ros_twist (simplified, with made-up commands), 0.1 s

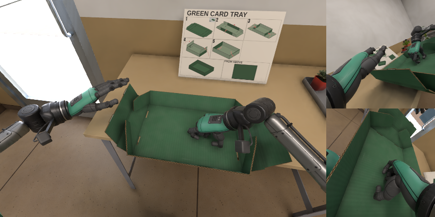R 434 -68 798, -1 -5 -100, 27 96 -5, 26, tips 16 18 107, 17 74 105, 6 43 74, -10 40 66, -22 39 60. L 449 233 909, 36 -68 -64, -51 43 -75, 35, tips 69 -92 80, 24 -139 101, 4 -144 111, -17 -129 111, -37 -103 100. Base. Head 10 40. Camera 139 15 1281, 66 14 -74, 18 -98 -2

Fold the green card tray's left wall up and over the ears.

right_twist: {linear: {x: 0.000, y: 0.000, z: 0.000}, angular: {x: 0.00, y: 0.00, z: 0.00}}
right_gripper: {position: 0.033}
right_thumb: {thumb_x: 0.000, thumb_y: 0.000, thumb_z: 0.000}
right_index: {index_x: 0.000, index_y: 0.000, index_z: 0.000}
right_middle: {middle_x: 0.000, middle_y: 0.000, middle_z: 0.000}
right_ring: {ring_x: 0.000, ring_y: 0.000, ring_z: 0.000}
right_little: {little_x: 0.000, little_y: 0.000, little_z: 0.000}
left_twist: {linear: {x: 0.000, y: 0.000, z: 0.000}, angular: {x: 0.00, y: 0.00, z: 0.00}}
left_gripper: {position: 0.029}
left_thumb: {thumb_x: 0.000, thumb_y: 0.000, thumb_z: 0.000}
left_index: {index_x: 0.000, index_y: 0.000, index_z: 0.000}
left_middle: {middle_x: -0.001, middle_y: -0.038, middle_z: -0.043}
left_ring: {ring_x: 0.000, ring_y: 0.000, ring_z: 0.000}
left_little: {little_x: 0.000, little_y: 0.000, little_z: 0.000}
cmd_vel: {linear: {x: 0.000, y: 0.000}, angular: {z: 0.00}}
head: {pan: 0.00, tilt: 0.00}
